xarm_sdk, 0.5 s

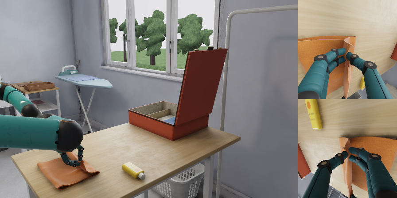R 466 -97 93, 48 1 -88, -88 -1 -48, 0, tips 0 -6 146, 12 12 146, -12 10 146. L 463 118 91, 48 1 -87, 87 0 48, 0, tips 0 4 146, 12 -11 146, -12 -10 146. Base. Camera 57 -1059 624, 63 74 -25, 76 -65 -1
right.set_servo_cartesian([466.4, -96.8, 93.4, -151.6, 0.1, -89.4])
right.set_gripper_position(0)
right.move_thumb(0.0, -6.0, 146.2)
right.move_index(11.5, 11.6, 145.7)
right.move_middle(-11.5, 10.3, 145.5)
left.set_servo_cartesian([462.6, 118.2, 90.8, 151.0, -0.5, 90.1])
left.set_gripper_position(0)
left.move_thumb(0.0, 4.0, 145.6)
left.move_index(11.5, -10.6, 145.6)
left.move_middle(-11.5, -10.0, 145.7)
base.move(0.0, 0.0, 0.0)

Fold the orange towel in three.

right.set_servo_cartesian([425.8, -96.2, 58.5, -145.8, 0.2, -89.3])
right.move_thumb(0.0, 23.3, 126.7)
right.move_index(11.5, -9.2, 135.8)
right.move_middle(-11.5, -9.5, 135.4)
left.set_servo_cartesian([423.6, 118.6, 54.5, 145.5, -1.0, 89.7])
left.move_thumb(0.0, -23.0, 127.6)
left.move_index(11.5, 9.1, 136.5)
left.move_middle(-11.5, 10.2, 136.1)
